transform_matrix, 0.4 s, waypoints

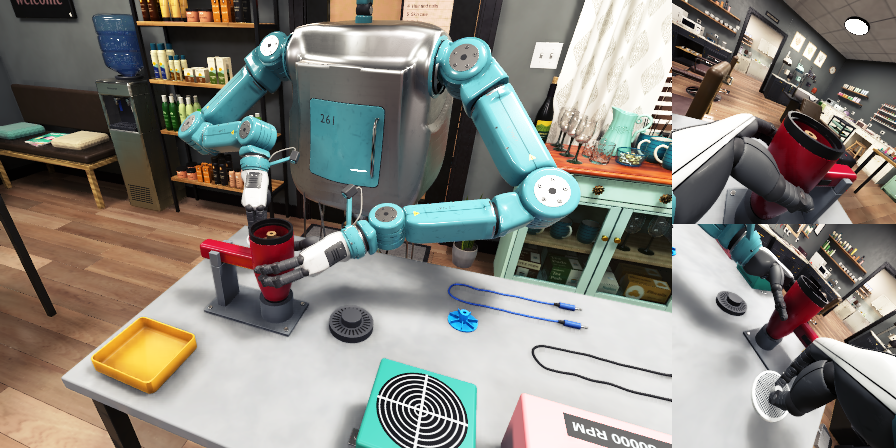R 347 -86 102, 0 0 -100, 88 48 0, 1, tips 15 35 124, 16 57 126, 6 45 62. L 455 43 134, 21 -92 -34, -97 -23 0, 72, tips 15 -1 126, 24 -87 125, 6 -88 125. Base. Camera 873 420 518, -75 -44 -48, -51 86 1
right matrix: -0.480 0.877 -0.002 0.347 0.877 0.480 0.002 -0.086 0.003 -0.001 -1.000 0.102; gripper: 0.001; thumb: 0.015 0.035 0.124; index: 0.016 0.057 0.126; middle: 0.006 0.045 0.062
left matrix: 0.079 -0.974 0.212 0.455 -0.331 -0.226 -0.916 0.043 0.940 0.002 -0.340 0.134; gripper: 0.072; thumb: 0.015 -0.001 0.126; index: 0.024 -0.087 0.125; middle: 0.006 -0.088 0.125
base: 0.000 0.000 0.000

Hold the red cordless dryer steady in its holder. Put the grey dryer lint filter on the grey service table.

right matrix: -0.480 0.877 0.000 0.344 0.877 0.480 0.002 -0.090 0.002 0.000 -1.000 0.031; gripper: 0.000; thumb: 0.017 0.052 0.117; index: 0.020 0.039 0.118
left matrix: 0.082 -0.974 0.210 0.455 -0.335 -0.225 -0.915 0.043 0.939 0.005 -0.344 0.134; gripper: 0.057; thumb: 0.015 -0.013 0.127; index: 0.023 -0.079 0.125; middle: 0.006 -0.079 0.124
